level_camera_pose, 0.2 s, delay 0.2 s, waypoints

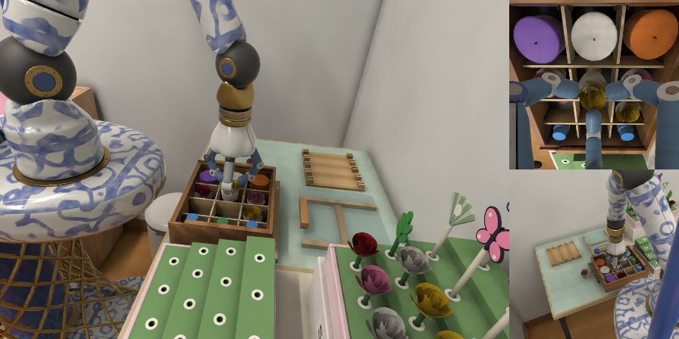R -20 384 512, -1 100 -1, 82 0 -58, 32, tips 0 -26 133, 19 11 132, -21 11 132. Base. Camera 1247, 4 55 83, 100 -8 0
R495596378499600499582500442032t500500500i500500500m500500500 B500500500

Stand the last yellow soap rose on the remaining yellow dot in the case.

R495600378499600500582501442017t500505497i494496496m507495496
